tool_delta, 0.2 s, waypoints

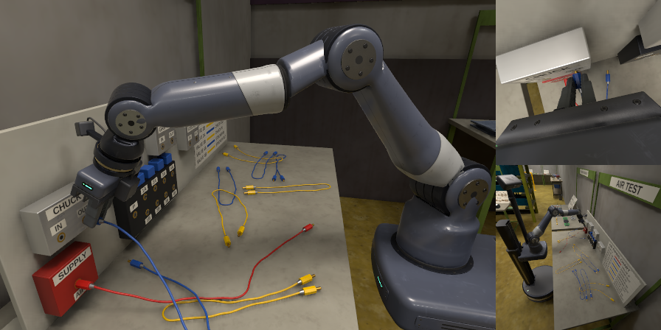R -276 280 460, -47 87 11, 21 -1 98, 13. Base. Camera 458, 0 37 93, 100 0 0

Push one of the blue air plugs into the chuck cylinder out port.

R508501504500501500487 B500500500
